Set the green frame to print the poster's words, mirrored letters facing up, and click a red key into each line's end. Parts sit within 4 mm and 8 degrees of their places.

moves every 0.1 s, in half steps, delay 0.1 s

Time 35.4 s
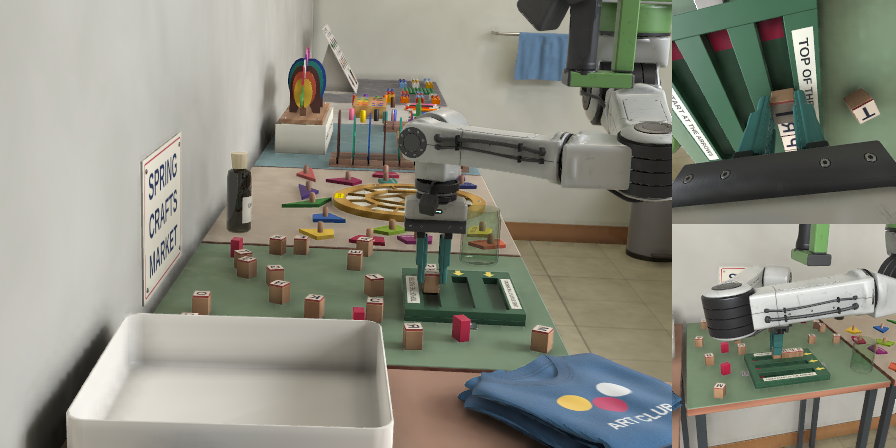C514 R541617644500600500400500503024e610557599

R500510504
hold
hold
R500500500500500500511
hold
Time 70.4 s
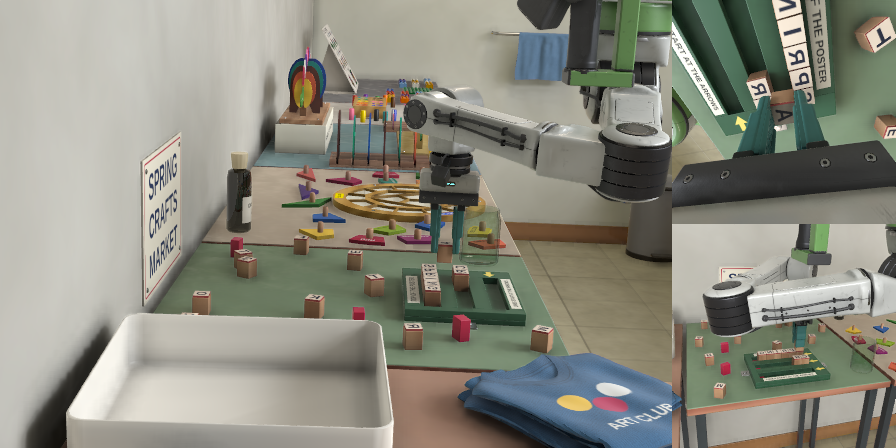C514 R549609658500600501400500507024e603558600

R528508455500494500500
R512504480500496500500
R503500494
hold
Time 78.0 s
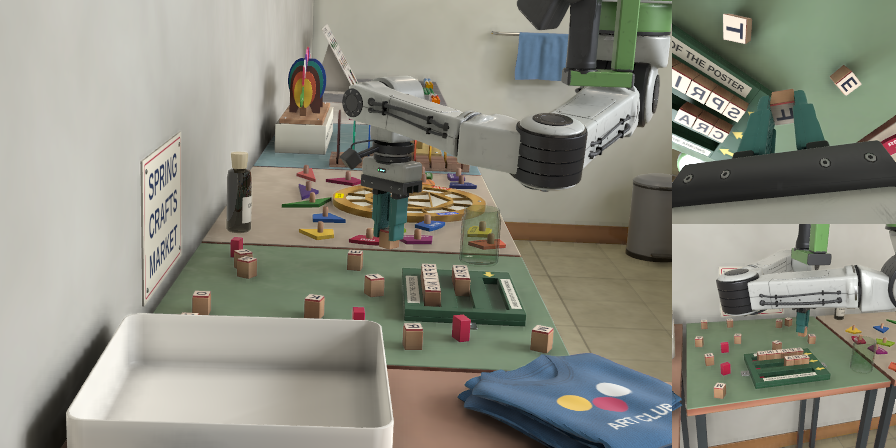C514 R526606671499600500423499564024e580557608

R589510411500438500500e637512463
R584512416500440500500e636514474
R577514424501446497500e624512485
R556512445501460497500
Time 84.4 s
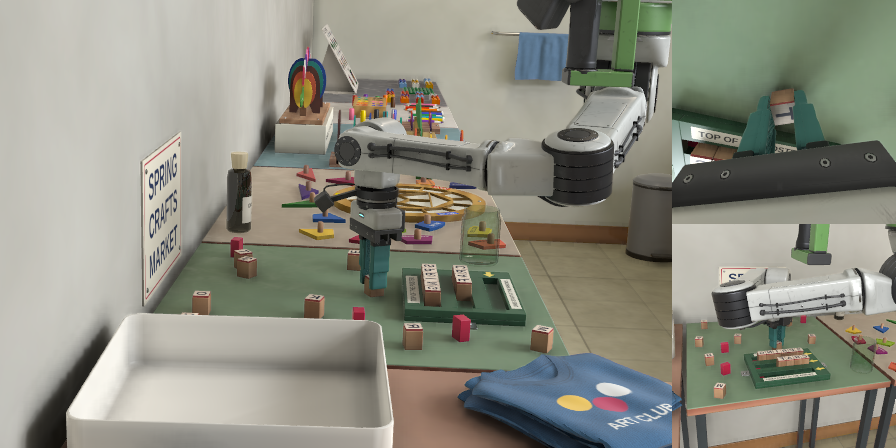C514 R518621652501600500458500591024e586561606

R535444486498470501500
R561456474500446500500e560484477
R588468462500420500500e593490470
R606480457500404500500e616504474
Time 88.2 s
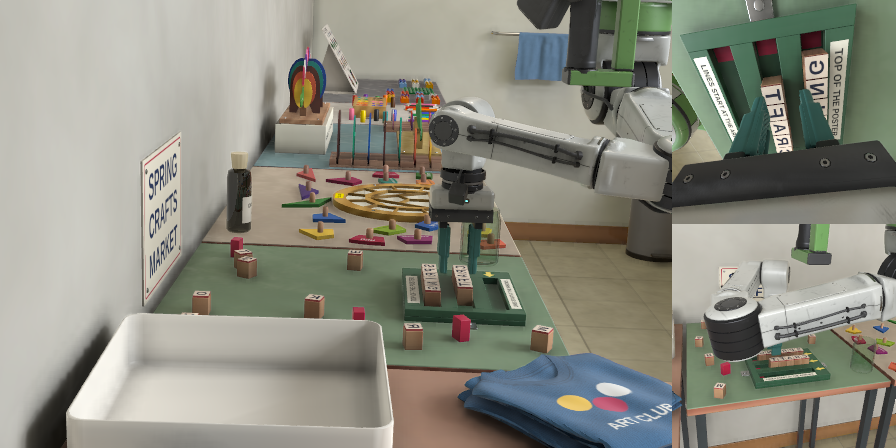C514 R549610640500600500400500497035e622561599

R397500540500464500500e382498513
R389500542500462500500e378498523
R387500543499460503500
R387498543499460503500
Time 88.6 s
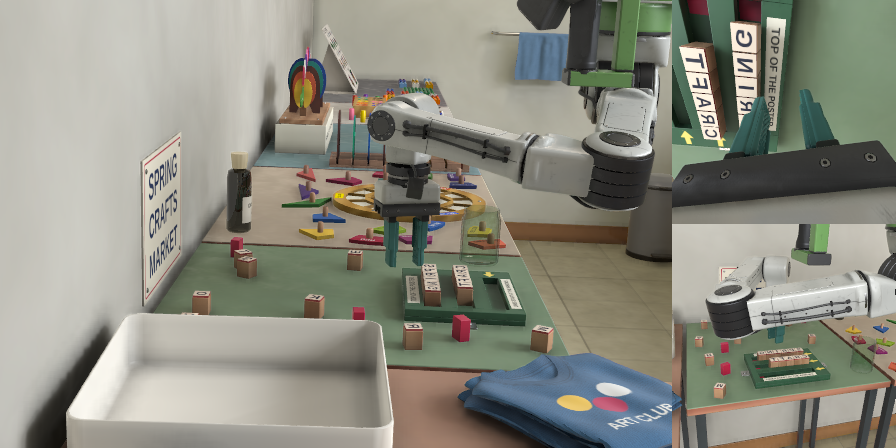C514 R527610648501600500404501471035e598561602

R387498543500460500500
R387500543500460500500e396490551
R387502543499460503500
R387502543499460503500
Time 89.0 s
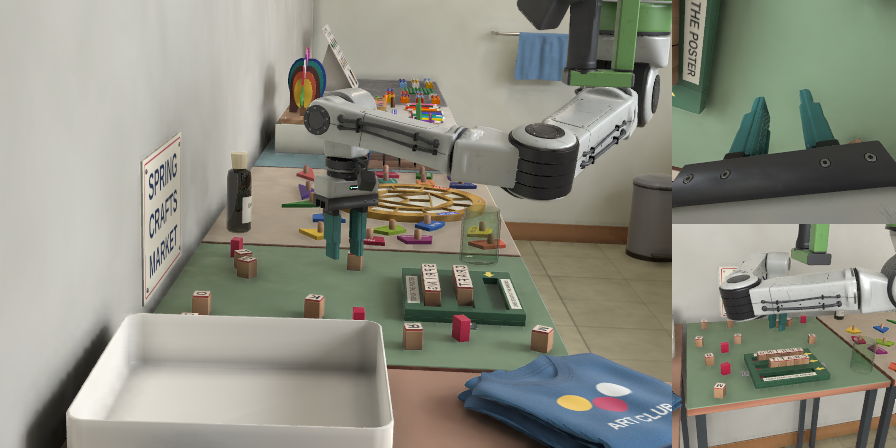C514 R503610657501600500417501444035e574561612

R385506544499460503500
R387510543499462503500
R392514540499464503500e419486582
R403514534500466500500
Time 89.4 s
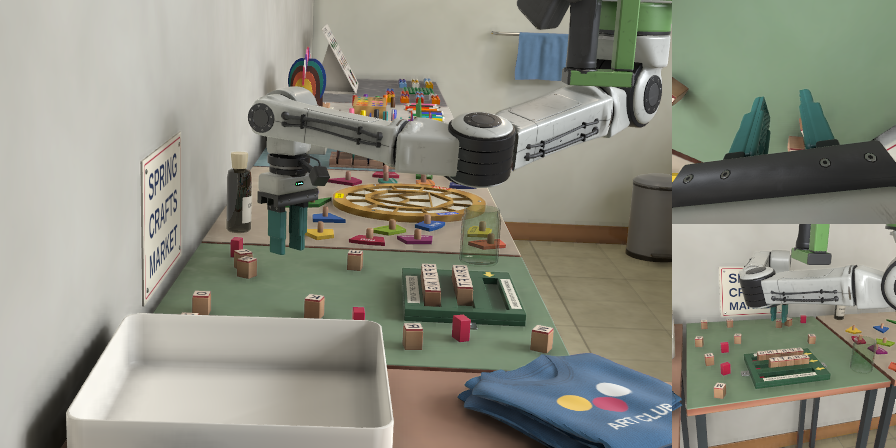C514 R479612667500600500436500423035e554560627

R426510524499474503500
R454508516499484503500
R478504505499492503500
hold
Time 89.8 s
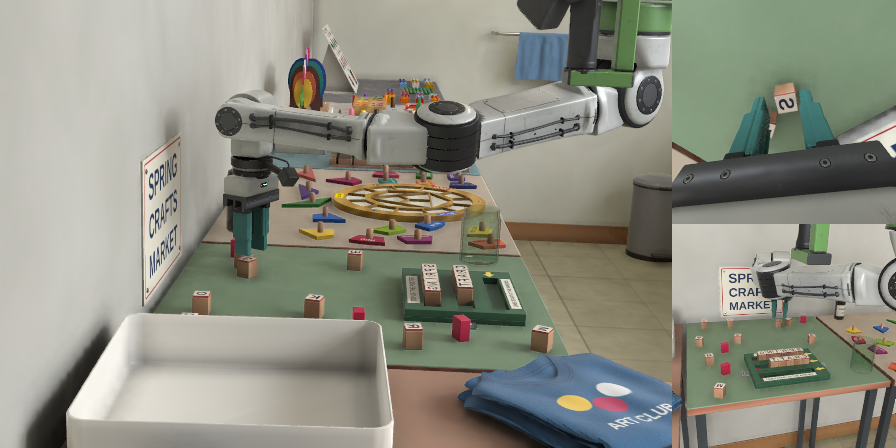C514 R465614672500600500450500413035e543557641

R499498498
hold
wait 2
R500514500
R500530500
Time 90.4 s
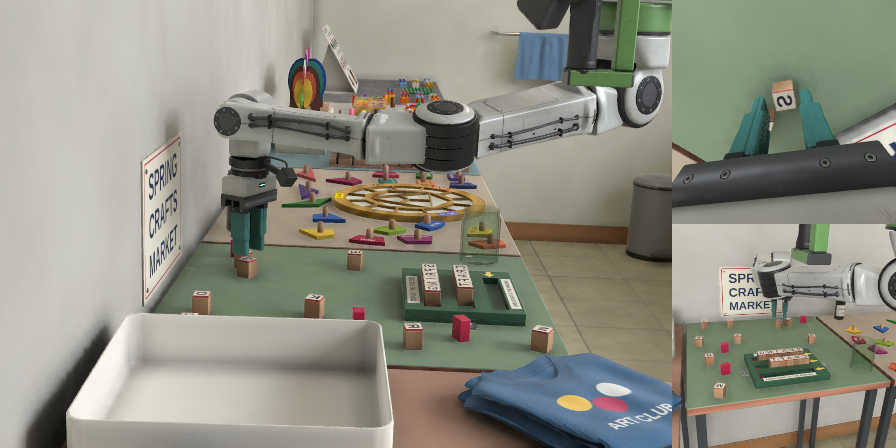C514 R465614672500600500450500413035e542557642

R500534500
R500524500
R502512499
R502504499
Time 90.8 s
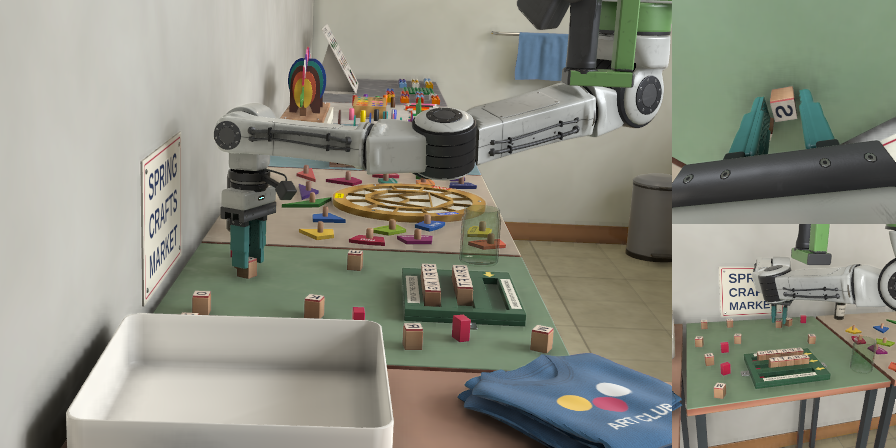C514 R465620672500600500450500413035e542561643

hold
R500500500500500500465
hold
hold
R500500500
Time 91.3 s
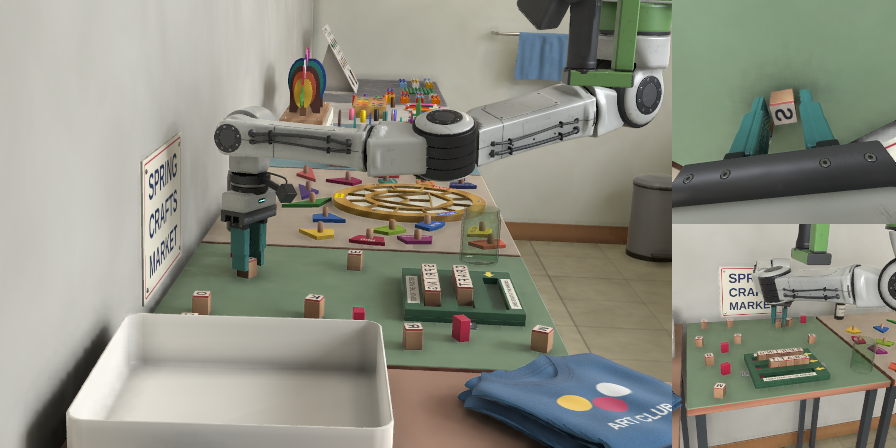C514 R465621672500600500450500413032e543561643

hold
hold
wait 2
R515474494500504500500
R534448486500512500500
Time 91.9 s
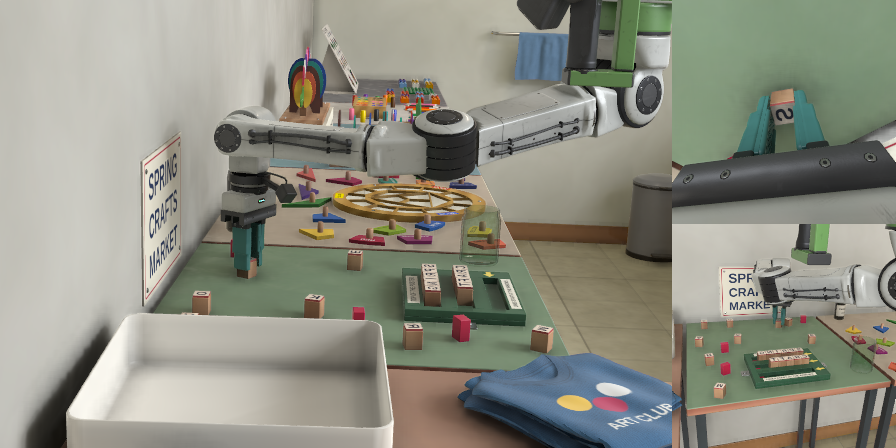C514 R465621672500600500450500413024e543561643

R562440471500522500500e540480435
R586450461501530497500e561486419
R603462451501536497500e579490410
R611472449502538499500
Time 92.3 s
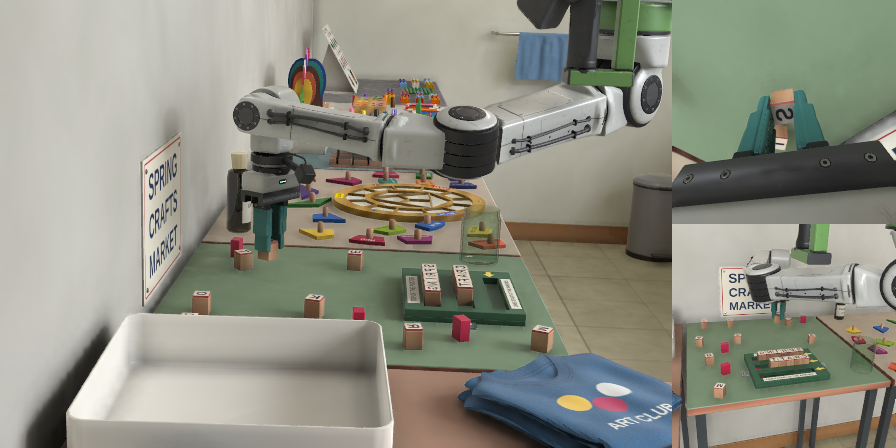C514 R477610666499600500438499421024e551558630

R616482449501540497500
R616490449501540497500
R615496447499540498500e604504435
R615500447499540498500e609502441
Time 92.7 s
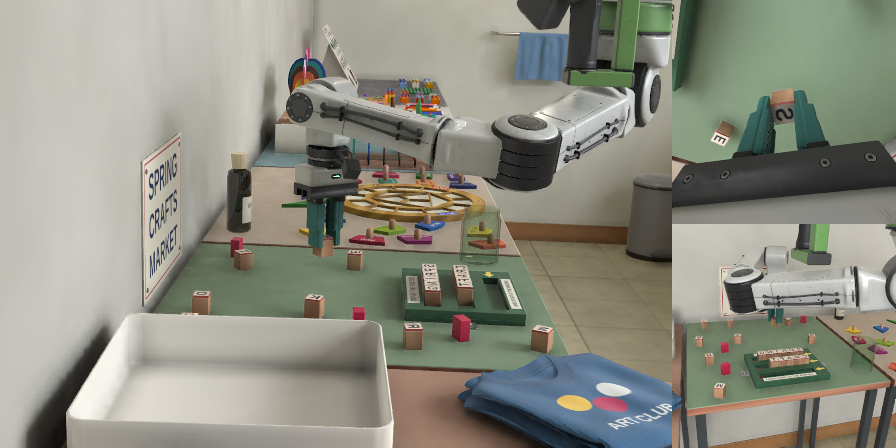C514 R500606655499600500419499442024e571559613

R615500447501540497500e614504450
R616502449501540497500e619508459
R615506447502540499500e625506467
R613512448502540499500e625504476
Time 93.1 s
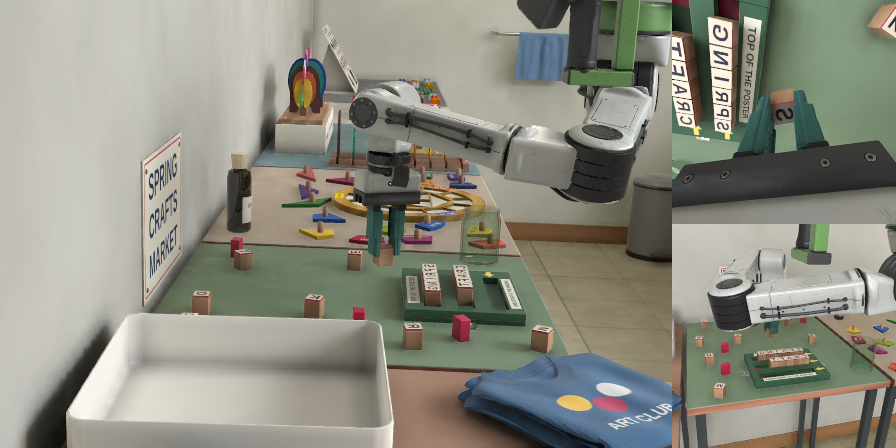C514 R525606644499600500405499467024e595560603

R608514451499538498500
R599512456499536498500
R573510467502526499500
R546508480502516499500
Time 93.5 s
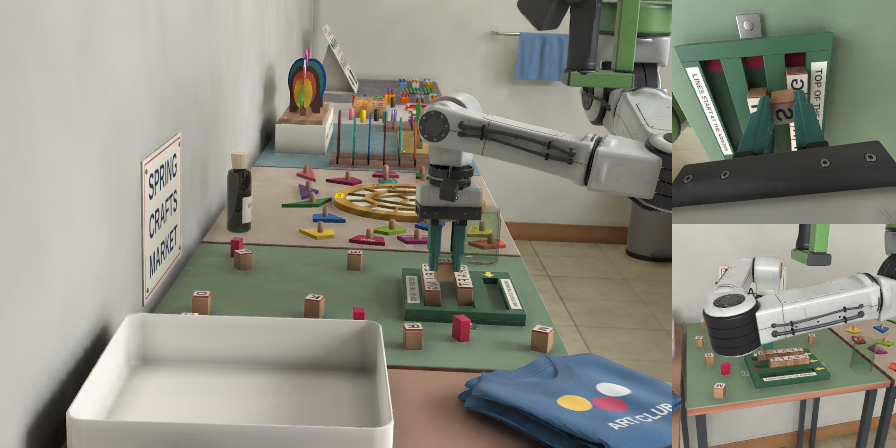C514 R547609634500600500400500495024e621561599

R522504490499508498500
hold
hold
hold
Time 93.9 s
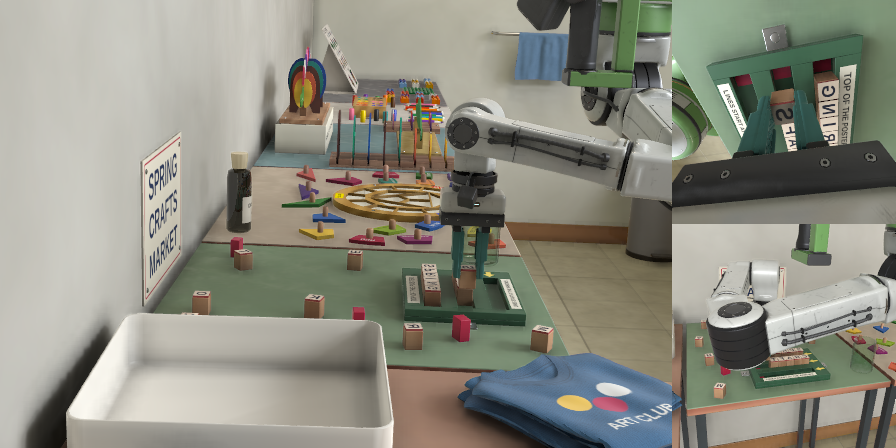C514 R553610631500600500400500503024e629561600

R500518500
R500534500
R500536500
R500528500
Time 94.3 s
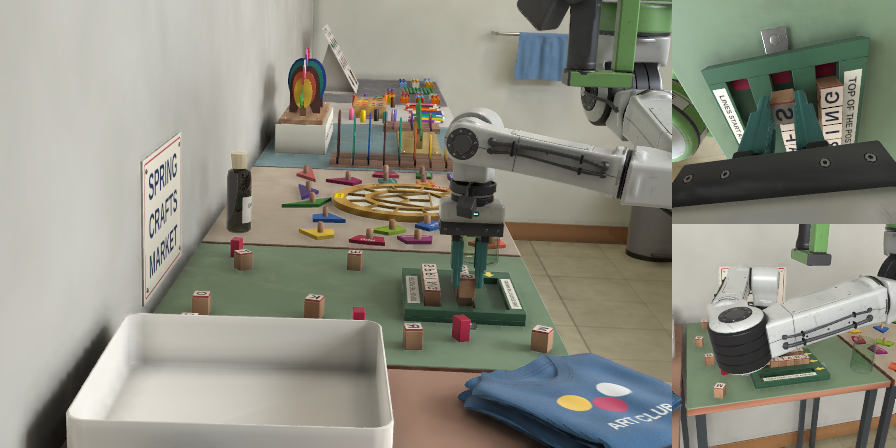C514 R553614631500600500400500502024e629563600

R499522503
R500516504
R500510504
hold
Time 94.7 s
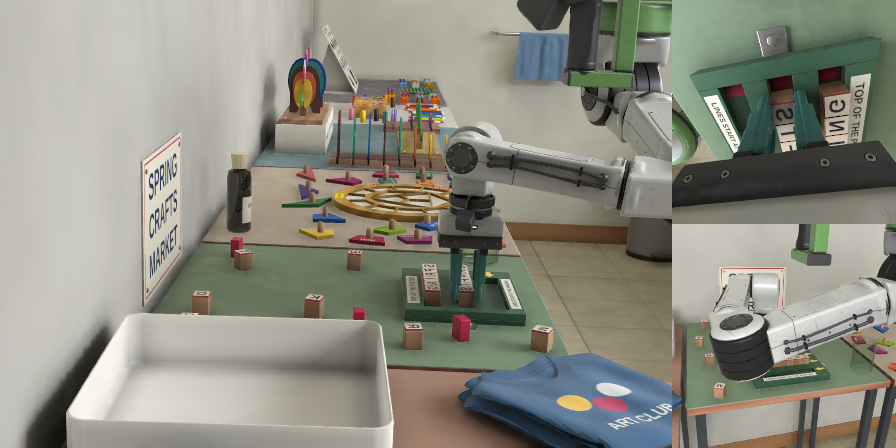C514 R553619632500600500400500502024e630566601

hold
R500500500500500500511
hold
hold
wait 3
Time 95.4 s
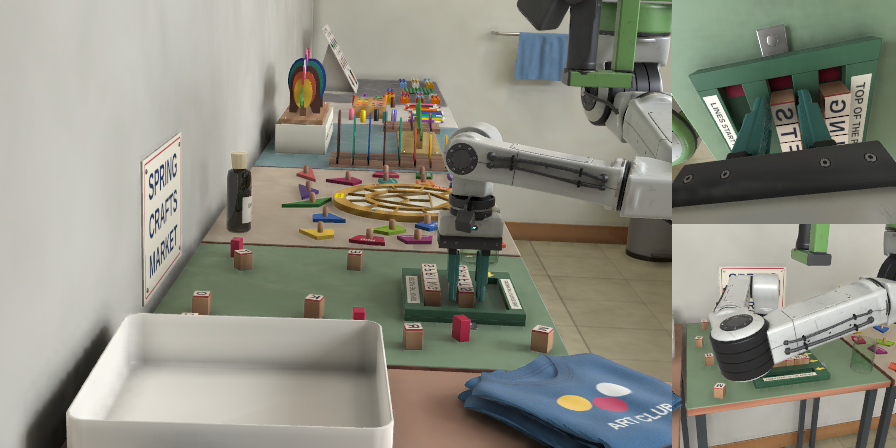C514 R553619632500600500400500502035e630567601

hold
hold
R500482500
R500464500
R504464498500502500500
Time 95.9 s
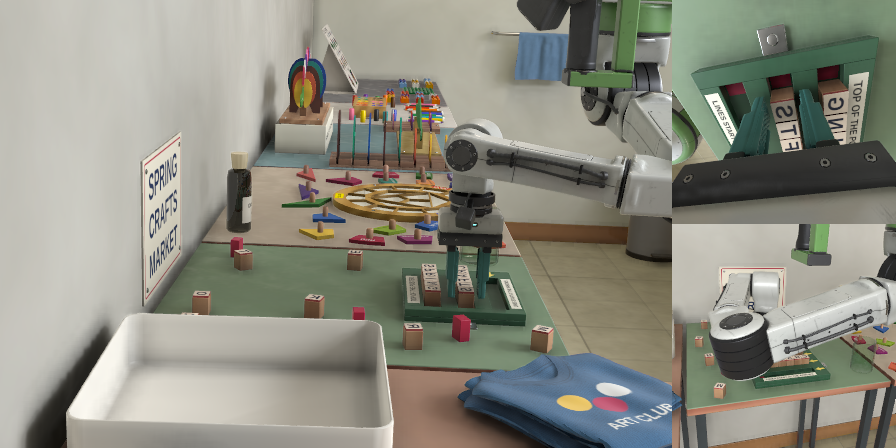C514 R553616632500600500400500502035e629566601

R505474493500504500500
R516484475500510500500
R530492454500516500500e549482503
R544498433500524500500e570480508
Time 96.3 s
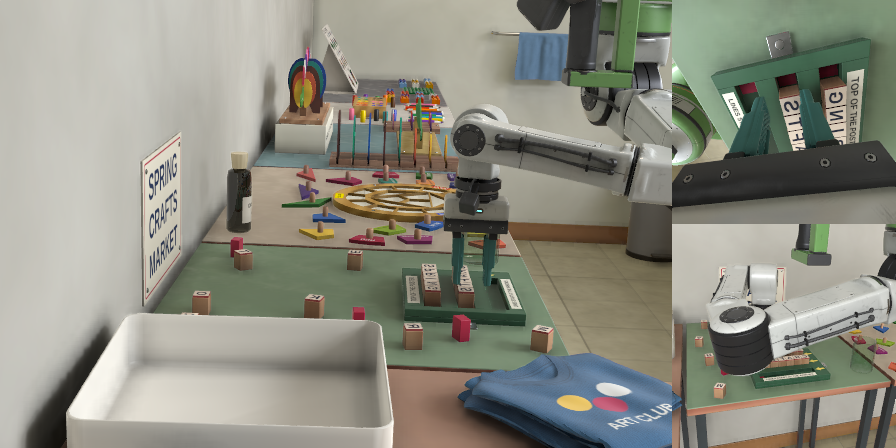C514 R556612628500600500400500508035e631563600

R552500420500530500500
R558504414500532500500
R558508414500532500500
R556510418500530500500
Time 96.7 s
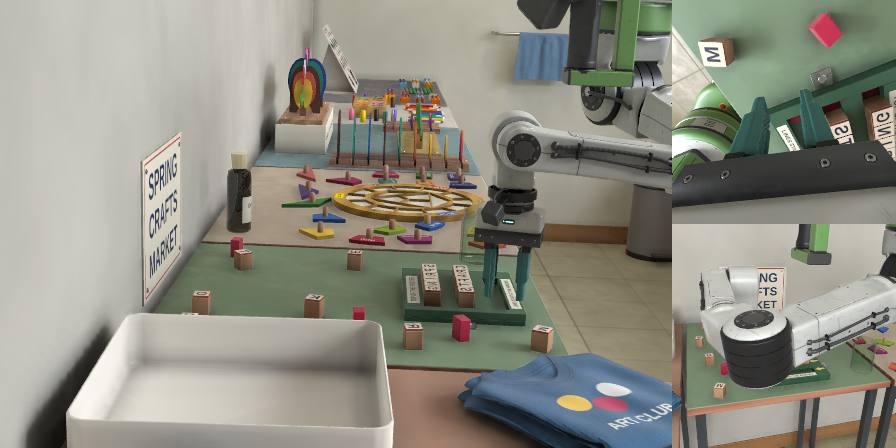C514 R567612611500600500404500529035e647559603

R551510425500528500500
R538508443500520500500
R524506464500514500500
R511504483
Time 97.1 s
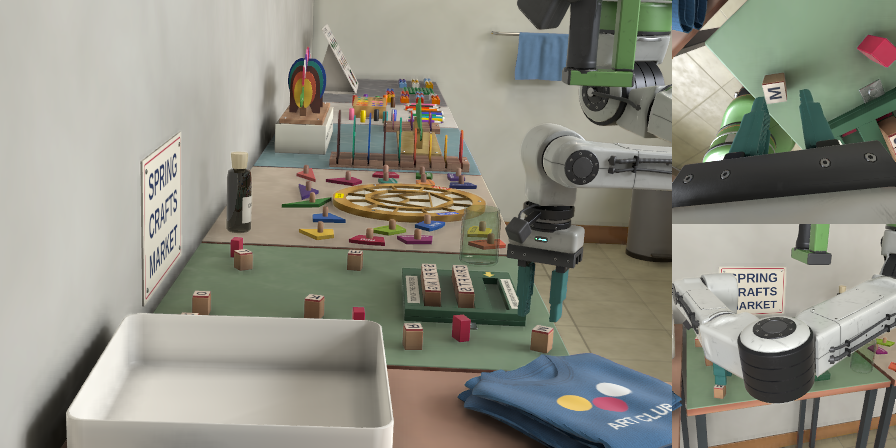C514 R576614598500600501411499545035e658559607

hold
hold
hold
hold
R500514500
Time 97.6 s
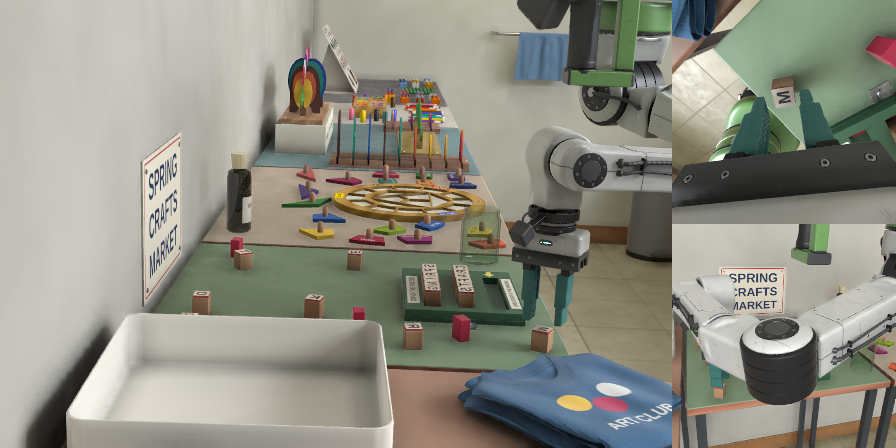C514 R577615596500600501411500546035e659559607

R500528500
R498532501e498510501
R498524501
R500512500
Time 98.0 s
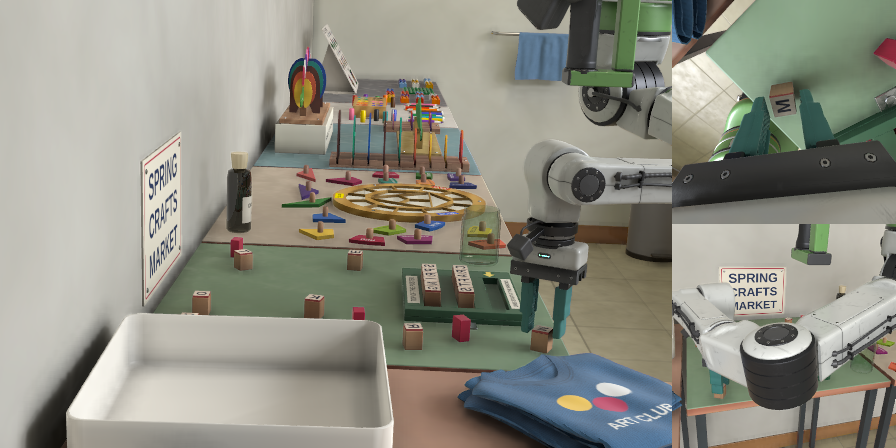C514 R577620596500600501411500546035e659561607

hold
hold
R500500500498500501465
hold
R501502502
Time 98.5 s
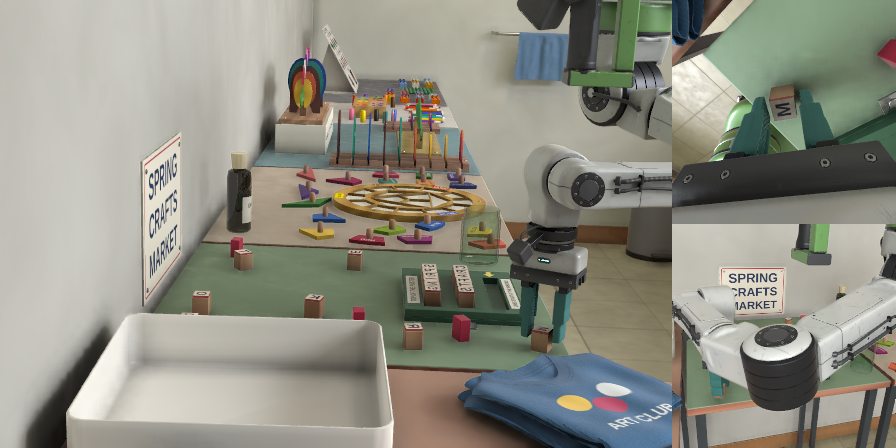C514 R577621596500600500411500546035e659561608

hold
R500500500
hold
hold
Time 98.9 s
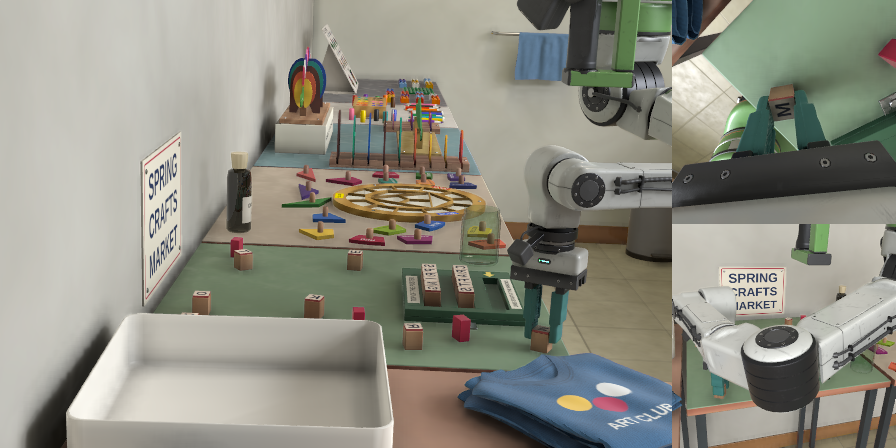C514 R577621596499600500411500546025e659561608

hold
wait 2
R499472510500488500500
R497448520500470500500
R495444537501444497500
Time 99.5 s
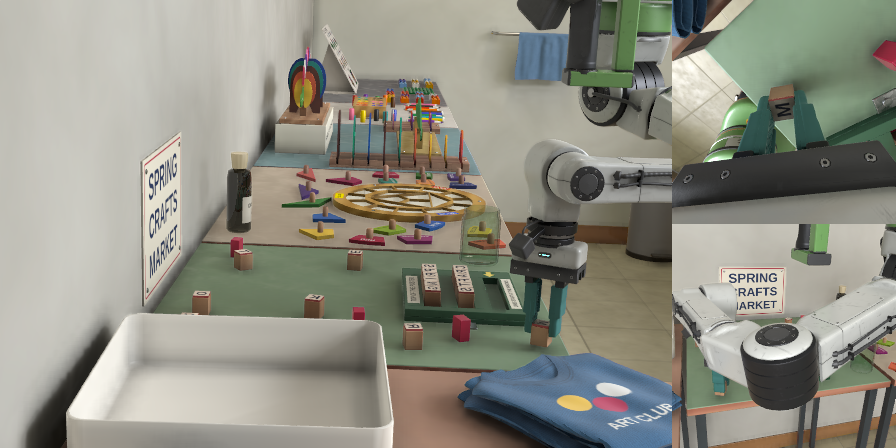C514 R577617597499600500409499541024e659561608

R493452549502422499500
R491462559500408500500e488496495
R493474563500402500500e486502496
R491484564500400500500e479512495
